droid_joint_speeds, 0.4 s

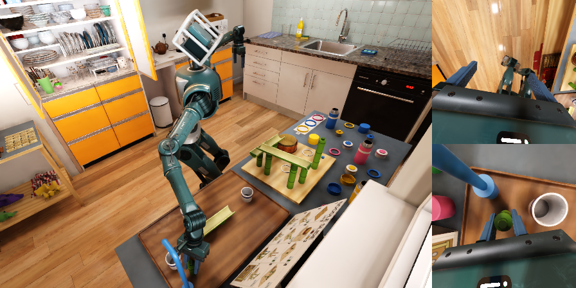R joints 111 120 -124 53 -108 59 -119, -3 -839 49, -15 -33 -93, -89 45 -1, 31. L joints 146 80 -110 119 -63 115 -116, 302 359 388, 1 0 -100, 34 -94 1, 110. Torso joints 365. Base. Camera 131 -1189 896, -2 79 -62, 100 -3 -6

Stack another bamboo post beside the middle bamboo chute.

[-0.41, 0.09, 0.50, 0.40, -0.03, 0.25, 0.12, 0.78, 0.00, 0.00, 0.00, 0.00, 0.00, 0.00, 0.00, 0.00, -0.001, 0.000, 0.000, 0.000]
